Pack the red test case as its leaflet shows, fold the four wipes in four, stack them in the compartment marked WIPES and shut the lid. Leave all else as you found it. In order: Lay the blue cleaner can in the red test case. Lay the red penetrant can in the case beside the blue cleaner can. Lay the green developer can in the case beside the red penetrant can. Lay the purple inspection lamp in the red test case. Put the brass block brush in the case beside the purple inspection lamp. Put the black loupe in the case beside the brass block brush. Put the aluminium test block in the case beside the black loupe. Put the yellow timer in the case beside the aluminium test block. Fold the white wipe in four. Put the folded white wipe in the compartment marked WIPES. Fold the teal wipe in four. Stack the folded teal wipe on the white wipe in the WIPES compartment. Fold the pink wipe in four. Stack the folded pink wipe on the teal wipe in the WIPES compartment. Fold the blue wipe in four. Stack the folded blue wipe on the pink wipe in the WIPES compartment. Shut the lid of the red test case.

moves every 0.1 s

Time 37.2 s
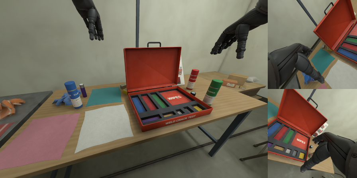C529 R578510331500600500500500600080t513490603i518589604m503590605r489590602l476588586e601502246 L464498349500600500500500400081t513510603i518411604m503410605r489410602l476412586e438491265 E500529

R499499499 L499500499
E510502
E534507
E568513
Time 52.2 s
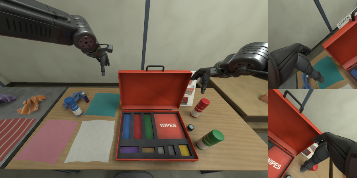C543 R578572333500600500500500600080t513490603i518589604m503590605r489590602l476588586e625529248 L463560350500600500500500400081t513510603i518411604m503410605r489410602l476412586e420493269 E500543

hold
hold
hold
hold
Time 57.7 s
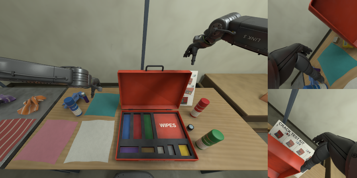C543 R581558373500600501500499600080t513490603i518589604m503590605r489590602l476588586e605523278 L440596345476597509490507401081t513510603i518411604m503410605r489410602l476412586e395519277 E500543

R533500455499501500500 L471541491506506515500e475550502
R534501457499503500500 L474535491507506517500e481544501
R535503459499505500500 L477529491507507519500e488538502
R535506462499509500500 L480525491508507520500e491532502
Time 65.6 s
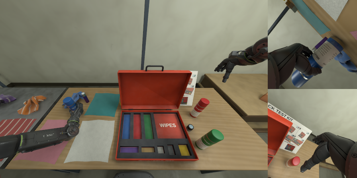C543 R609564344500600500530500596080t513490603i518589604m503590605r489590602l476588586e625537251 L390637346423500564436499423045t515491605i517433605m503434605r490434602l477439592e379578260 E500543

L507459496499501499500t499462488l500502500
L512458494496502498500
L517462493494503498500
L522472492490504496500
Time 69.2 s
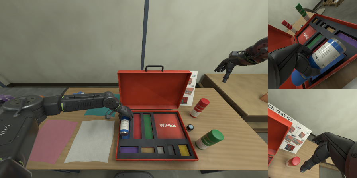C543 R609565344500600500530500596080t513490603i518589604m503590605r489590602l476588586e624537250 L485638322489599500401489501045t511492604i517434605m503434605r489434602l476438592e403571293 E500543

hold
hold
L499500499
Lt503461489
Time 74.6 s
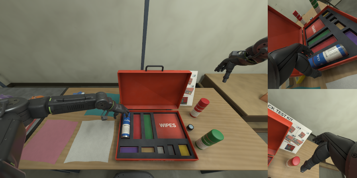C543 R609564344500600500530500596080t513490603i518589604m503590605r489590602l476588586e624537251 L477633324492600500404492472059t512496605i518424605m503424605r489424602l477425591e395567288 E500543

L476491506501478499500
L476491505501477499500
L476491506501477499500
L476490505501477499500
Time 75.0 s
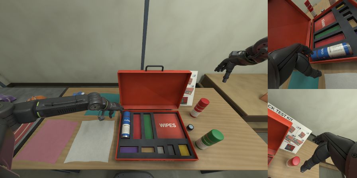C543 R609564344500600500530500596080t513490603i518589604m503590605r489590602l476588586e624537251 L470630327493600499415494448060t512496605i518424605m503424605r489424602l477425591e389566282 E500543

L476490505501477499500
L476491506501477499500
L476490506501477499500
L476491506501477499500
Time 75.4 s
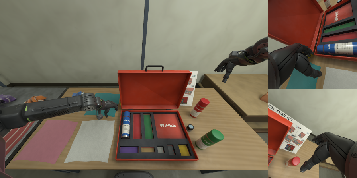C543 R609564344500600500530500596080t513490603i518589604m503590605r489590602l476588586e625537251 L462627329495600498431495428060t512496605i518424605m503424605r489424602l477425591e384566276 E500543

L476490505501478499500
L476491505501478499500
L476491505501478498500
L476492505502478497500e492495488
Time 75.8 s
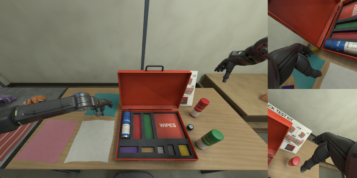C543 R609564344500600500530500596080t513490603i518589604m503590605r489590602l476588586e625537251 L456625331497600498449497414060t512496605i518424605m503424605r489424602l477425591e381565272 E500543

L476493506503479496500
L475494506504480493500
L475496506505482490500
L475498506507483488500
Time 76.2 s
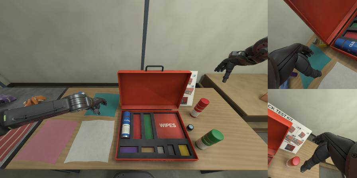C543 R609565344500600500530500596080t513490603i518589604m503590605r489590602l476588586e624537251 L447623333504600502473503404060t512496605i518424605m503424605r489424602l477425591e378564266 E500543

L475499507508484487500
L474500507508485486500
L474500507508485485500
L474500507508485485500
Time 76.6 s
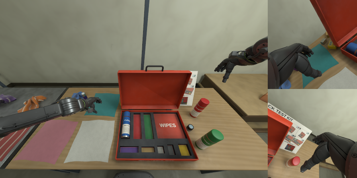C543 R609564344500600500530500596080t513490603i518589604m503590605r489590602l476588586e625537251 L439622336519597512492514401060t512496605i518424605m503424605r489424602l477425591e375564258 E500543

L475501506509485485500
L475501506509485485500
L475501506508485486500
L475501507508484485500
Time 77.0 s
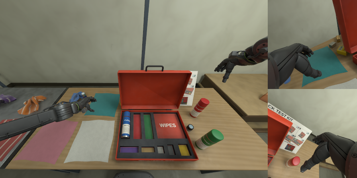C543 R609564344500600500530500596080t513490603i518589604m503590605r489590602l476588586e625537251 L433623339530592524510522403060t512496605i518424605m503424605r489424602l477425591e373564252 E500543

L475501507508484485500
L476501506509484485500
L476500506509485485500
L476501506509485485500
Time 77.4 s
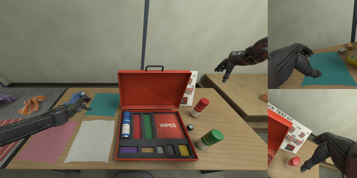C543 R609564344500600500530500596080t513490603i518589604m503590605r489590602l476588586e625537251 L425623342540583538531527409060t512496605i518424605m503424605r489424602l477425591e372565248 E500543

L477501506508485485500
L477501507508485485500
L477501507509484485500
L476503507509485485500
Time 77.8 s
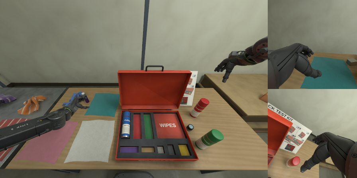C543 R609564344500600500530500596080t513490603i518589604m503590605r489590602l476588586e625537251 L416623345545570555553528420060t512496605i518424605m503424605r489424602l477425591e372566246 E500543

L478505507510486485500
L480507508509488486500
L486508509509490487500e506528497
L486509509509490488500e509543487
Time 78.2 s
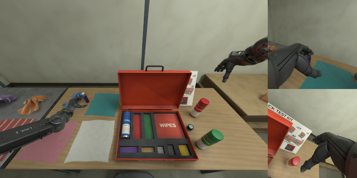C543 R609564344500600500530500596080t513490603i518589604m503590605r489590602l476588586e625537251 L410624348547558567566527430060t512496605i518424605m503424605r489424602l477425591e373571247 E500543

L483512508510489487500e516559477
L477513507511488486500e524568472
L474514507511487485500e533572472
L473516507511486485500e543574475
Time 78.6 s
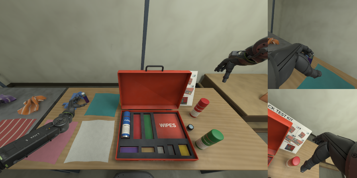C543 R609564344500600500530500596080t513490603i518589604m503590605r489590602l476588586e625537251 L405628353546541579578522442060t512496605i518424605m503424605r489424602l477425591e379591239 E500543

L474516508512486485500e555575482
L476516509512486484500e567574490
L478516510513487484500e579570500
L479516510512487484500e590563513
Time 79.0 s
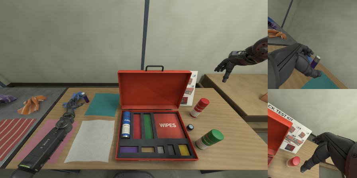C543 R609564344500600500530500596080t513490603i518589604m503590605r489590602l476588586e625537251 L396632357539522589589514457060t512496605i518424605m503424605r489424602l477425591e398614234 E500543

L480515511512488485500
L483515510510489486500
L488515508509490488500
L494512507507493490500
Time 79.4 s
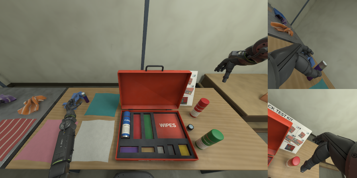C543 R609564344500600500530500596080t513490603i518589604m503590605r489590602l476588586e624537251 L389636359531507595595505469060t512496605i518424605m503424605r489424602l477425591e428628244 E500543

L499507506505495493500
hold
hold
hold
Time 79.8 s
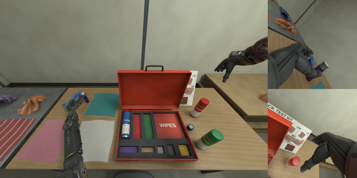C543 R609564344500600500530500596080t513490603i518589604m503590605r489590602l476588586e624537251 L387638361526500597597500474060t512496605i518424605m503424605r489424602l477425591e438628251 E500543

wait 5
L500499499
hold
hold
R502502495503500499500
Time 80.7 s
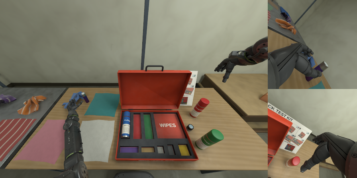C543 R609564344500600500530500596080t513490603i518589604m503590605r489590602l476588586e624537251 L388638361526500597597500474060t512496605i518424605m503424605r489424602l477425591e438628251 E500543

R504504491506499498500
R508508485510498497500
R510510480512497497500
R513513477515497496500
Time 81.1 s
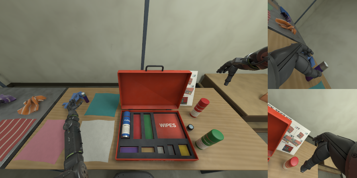C543 R612567341503600509528490596080t513490603i518589604m503590605r489590602l476588586e627545245 L388638361526500597597500474060t512496605i518424605m503424605r489424602l477425591e438628251 E500543

R514514475517497496500
R515515474518497495500e502552455
R514516474518496495500e497549454
R514515474517496495500e492546455
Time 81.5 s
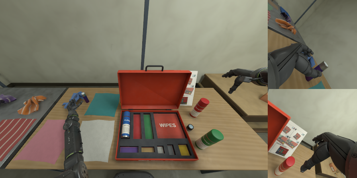C543 R616571335506596526524473593080t513490603i518589604m503590605r489590602l476588586e628562231 L388638361526500597597500474060t512496605i518424605m503424605r489424602l477425591e438628251 E500543

R513514476516497496500e489543458
R511512480514497497500e487537466
R509510484511498497500
R505506490
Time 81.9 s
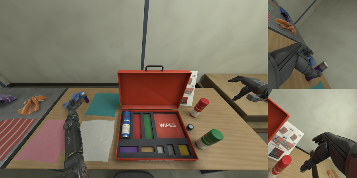C543 R621576328509590543519456588080t513490603i518589604m503590605r489590602l476588586e624575219 L388638362526500597597500474060t512496605i518424605m503424605r489424602l477425591e438628252 E500543

hold
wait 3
L499499499
hold
hold
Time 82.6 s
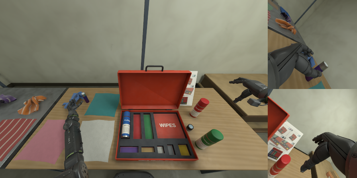C543 R622577327510588547518452586080t513490603i518589604m503590605r489590602l476588586e623577217 L388638362526500597597500474060t512496605i518424605m503424605r489424602l477425591e438628251 E500543

R498499499
hold
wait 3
R499499499500500501500
R500499498500500502500
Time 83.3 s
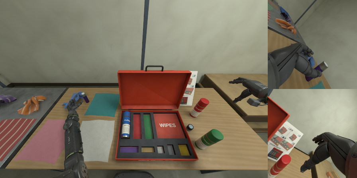C543 R622577327510588547518452586080t513490603i518589604m503590605r489590602l476588586e624577217 L388638362526500597597500474060t512496605i518424605m503424605r489424602l477425591e438628251 E500543

R501499497499501503500e501496499
R501500496498502505500e502492498
R501500495497503508500e503487497
R501500495497504511500e503485497
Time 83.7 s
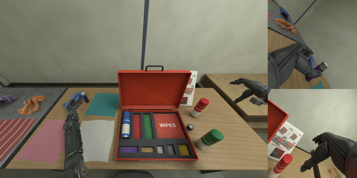C543 R622577326505589544523456587080t513490603i518589604m503590605r489590602l476588586e624575216 L388638362526500597597500474060t512496605i518424605m503424605r489424602l477425591e438628251 E500543

R501499495496505513500e504482497
R500499496495506515500e505478498
R498499496494506517500e505475499
R496498498494507519500e505473501
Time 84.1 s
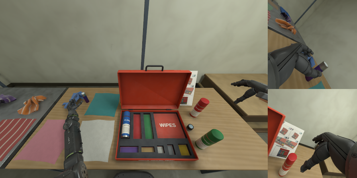C543 R622577325492592539535466587080t513490603i518589604m503590605r489590602l476588586e625568215 L388638362526500597597500474060t512496605i518424605m503424605r489424602l477425591e438628251 E500543

R493497500493508521500e505473504
R489497502493509524500e505471506
R485498505492509526500e505472511
R480498507491510529500e505473515
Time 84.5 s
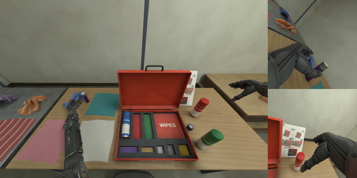C543 R619577325473590534549482585080t513490603i518589604m503590605r489590602l476588586e627559217 L388638362526500597597500474060t512496605i518424605m503424605r489424602l477425591e438628251 E500543

R476499510490510531500e504475519 Le498500500
R472500512489511533500e502477522
R468502514487512535500e502482525
R463504515485513537500e501485528
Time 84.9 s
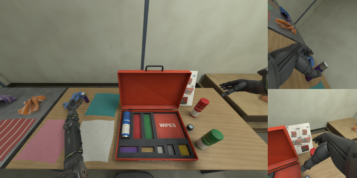C543 R608576330442577528561518577080t513490603i518589604m503590605r489590602l476588586e628551223 L388638362526500597597500474060t512496605i518424605m503424605r489424602l477425591e438628251 E500543

R461506516483514540500e501491530
R460509515482515542500e500496528
R460510515480516544500e500504529
R462512513478517545500e499509527
